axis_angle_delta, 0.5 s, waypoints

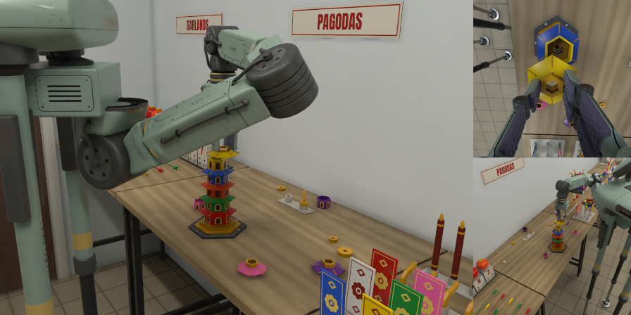R 443 220 247, 0 -1 -100, 85 53 -1, 31. Base. Camera 402 -844 507, 7 96 -27, 100 -7 1

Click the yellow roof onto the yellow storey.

position: -1.3 3.8 -0.3; rotation: 0.37 -0.01 -0.93 2.1; gripper: 0.1
base: 0.0 0.0 0.0
